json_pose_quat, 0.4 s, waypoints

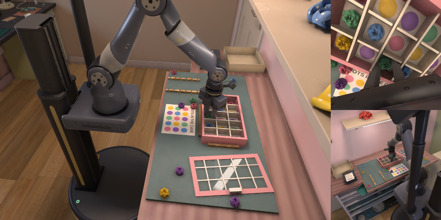R 504 -25 44, -1 0 -100, 70 -71 0, 28. Base. Camera 391 -794 734, -8 75 -66, 99 10 0
{"arm": {"position": [0.504, -0.025, 0.044], "rotation": [0.000, 0.925, 0.380, -0.003], "gripper": 0.028}, "base": [0.000, 0.000, 0.000]}

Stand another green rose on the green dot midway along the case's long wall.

{"arm": {"rotation": [0.000, 0.925, 0.380, -0.002], "gripper": 0.043}}
